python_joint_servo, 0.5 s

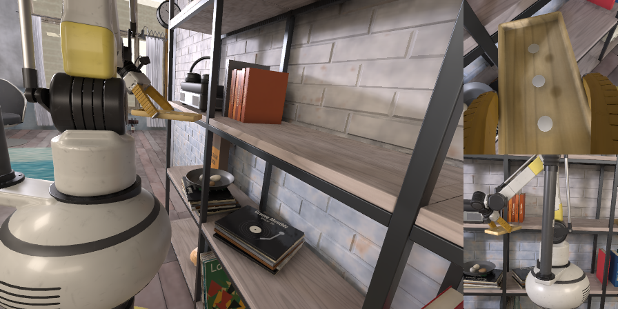R joints -25 7 134 -42 110 111, 375 -17 461, -5 -71 -70, -100 7 0, 96. Torso joints 13. Camera -421 -318 572, 96 6 -28, 9 -99 10
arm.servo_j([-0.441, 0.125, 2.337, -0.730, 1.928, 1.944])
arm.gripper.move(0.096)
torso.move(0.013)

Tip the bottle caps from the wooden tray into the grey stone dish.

arm.servo_j([-0.464, 0.490, 2.539, -0.741, 1.870, 1.884])
arm.gripper.move(0.086)
